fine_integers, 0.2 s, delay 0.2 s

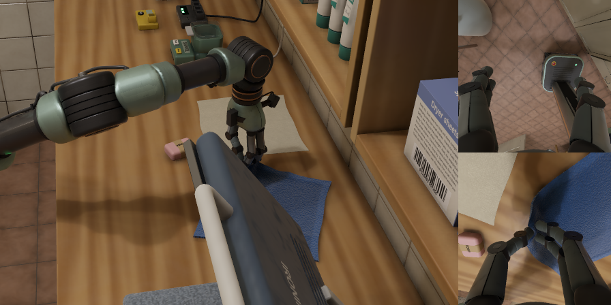R 449 -624 56, 0 0 -100, -27 -96 0, 1, tips 0 -10 147, 12 10 147, -12 7 148. L 313 326 19, 0 0 -100, 0 -100 0, 126, tips 0 75 145, 12 -74 147, -12 -74 147. Camera -523 -1192 917, 68 42 -60, 55 -84 3
44883,-62443,5637,31112,-4319,6,92,0,-966,14699,1151,976,14746,-1152,697,14822,31336,32589,1858,-31409,3,24,12610,0,7515,14544,1152,-7409,14653,-1152,-7409,14652

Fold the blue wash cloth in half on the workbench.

46323,-67007,8038,31198,-789,289,17,0,577,13985,1152,-50,14341,-1151,-347,14324,31354,32570,1847,-31415,3,13,12610,0,7515,14544,1152,-7410,14652,-1151,-7410,14652
